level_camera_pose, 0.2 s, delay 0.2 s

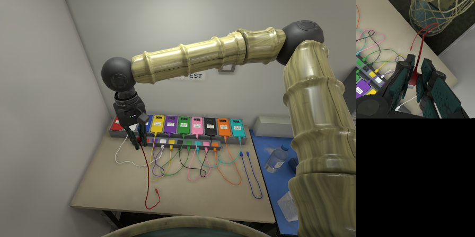R -132 458 361, 7 99 -13, -89 1 -45, 14. Base. Camera 1675, 0 70 71, 100 0 0
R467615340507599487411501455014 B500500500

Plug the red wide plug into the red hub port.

R462590343503599485401500484000
